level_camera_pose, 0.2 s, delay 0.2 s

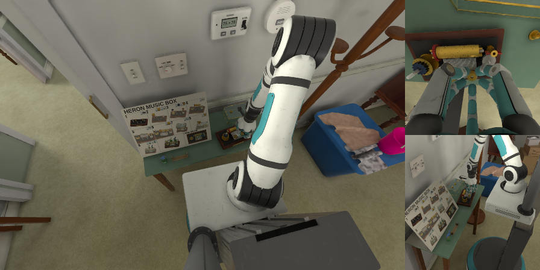R 248 841 469, 0 100 0, 83 0 -56, 28, tips 0 -22 147, 21 -7 146, 13 17 146, -13 18 147, -21 -6 147. Camera 915, 0 88 47, 100 0 0
R562710367500600500583500444028t500500500i500500500m500500500r500500500l500500500

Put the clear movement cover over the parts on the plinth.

R562703381500600500595500469029l499499500
